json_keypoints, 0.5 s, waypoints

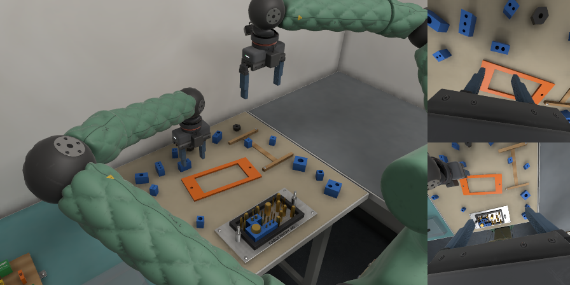R 633 -108 1142, 0 0 -100, 0 -100 0, 110. L 762 46 878, -1 0 -100, -7 -100 0, 58. Camera -22 534 1653, 64 -47 -61, -60 -80 -1
{"right": {"points": [633.0, -108.2, 1262.3, 632.8, -43.3, 1142.2, 632.7, -173.3, 1142.3]}, "left": {"points": [762.8, 45.6, 998.0, 759.2, 7.0, 878.0, 764.7, 84.5, 878.0]}}

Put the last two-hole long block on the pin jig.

{"right": {"points": [632.8, -108.2, 1262.6, 632.6, -43.3, 1142.5, 632.6, -173.3, 1142.6]}, "left": {"points": [811.8, 49.7, 982.0, 809.0, 10.8, 862.0, 814.9, 88.3, 861.9]}}
